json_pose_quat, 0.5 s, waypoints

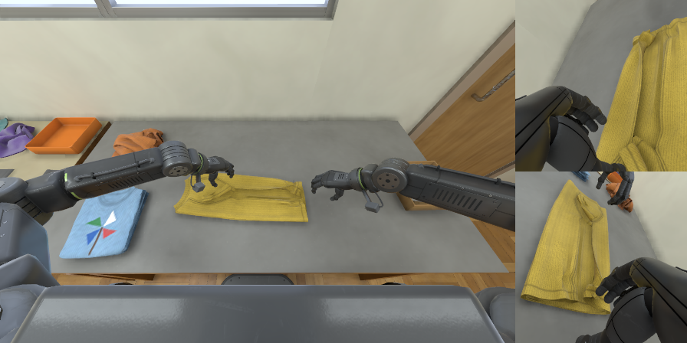R 395 -219 876, 2 5 -100, 47 88 5, 48, tips 13 9 104, 18 69 105, 3 69 105, -11 70 102, -23 72 92. L 446 119 885, 0 0 -100, -65 76 0, 48, tips 13 -9 104, 18 -69 106, 3 -70 105, -11 -70 102, -23 -72 92. Base. Head 0 54. Camera 126 0 1384, 58 0 -81, 0 -100 0
{"right": {"position": [0.395, -0.219, 0.876], "rotation": [0.006, 0.243, 0.970, 0.025], "gripper": 0.048, "thumb": [0.013, 0.009, 0.104], "index": [0.018, 0.069, 0.105], "middle": [0.003, 0.069, 0.105], "ring": [-0.011, 0.070, 0.102], "little": [-0.023, 0.072, 0.092]}, "left": {"position": [0.446, 0.119, 0.885], "rotation": [0.001, 0.350, -0.937, -0.001], "gripper": 0.048, "thumb": [0.013, -0.009, 0.104], "index": [0.018, -0.069, 0.106], "middle": [0.003, -0.070, 0.105], "ring": [-0.011, -0.070, 0.102], "little": [-0.023, -0.072, 0.092]}, "base": [0.000, 0.000, 0.000], "head": [0.000, 0.951]}

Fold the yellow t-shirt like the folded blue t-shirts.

{"right": {"position": [0.367, -0.180, 0.841], "rotation": [0.003, 0.103, 0.994, 0.035], "thumb": [0.013, 0.010, 0.104], "middle": [0.003, 0.070, 0.105]}, "left": {"position": [0.470, -0.083, 0.862], "rotation": [-0.001, 0.105, -0.994, -0.008], "thumb": [0.013, -0.010, 0.104], "ring": [-0.011, -0.069, 0.102]}}
